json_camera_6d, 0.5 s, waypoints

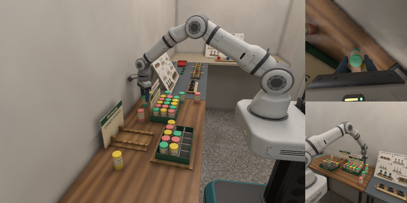R -49 -22 1171, 4 89 45, -49 -38 79, 50. Base. Camera 569, -4 -89 -45
{"arm": {"position": [-0.049, -0.022, 1.171], "rotation": [-0.872, 0.250, -0.421, -0.488, -0.378, 0.787], "gripper": 0.050}, "base": [0.000, 0.000, 0.000]}

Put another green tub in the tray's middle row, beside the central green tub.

{"arm": {"position": [-0.048, -0.020, 1.172], "rotation": [-0.872, 0.250, -0.421, -0.488, -0.379, 0.786], "gripper": 0.030}, "base": [0.000, 0.000, 0.000]}
